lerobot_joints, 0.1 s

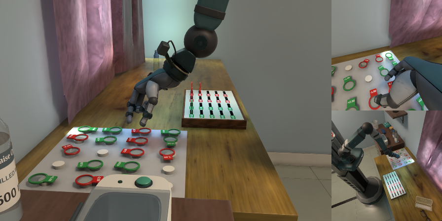R joints -29 54 111 -25 57, 542 304 89, -1 57 -82, 95 -25 -19, 26, tips 15 19 125, 15 75 125, 6 43 74. Torso joints 714. Base. Camera 85 833 354, 54 -77 -33, -82 -58 0
{"j1.pos": -28.6, "j2.pos": 54.0, "j3.pos": 111.0, "j4.pos": -24.6, "j5.pos": 57.3, "grip.pos": 27, "thumb_x.pos": 15.0, "thumb_y.pos": 18.9, "thumb_z.pos": 124.7, "index_x.pos": 15.2, "index_y.pos": 75.4, "index_z.pos": 125.1, "middle_x.pos": 6.0, "middle_y.pos": 43.3, "middle_z.pos": 73.9, "t1.pos": 713.8, "forward.pos": 0.0, "left.pos": 0.0, "turn_left.pos": 0.0}

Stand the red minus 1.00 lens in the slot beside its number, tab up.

{"j1.pos": -30.5, "j2.pos": 58.1, "j3.pos": 107.8, "j4.pos": -25.3, "j5.pos": 57.9, "grip.pos": 27, "thumb_x.pos": 15.6, "thumb_y.pos": 18.3, "thumb_z.pos": 124.6, "index_x.pos": 15.2, "index_y.pos": 75.4, "index_z.pos": 125.1, "middle_x.pos": 5.7, "middle_y.pos": 42.6, "middle_z.pos": 73.3, "t1.pos": 713.8, "forward.pos": 0.0, "left.pos": 0.0, "turn_left.pos": 0.0}
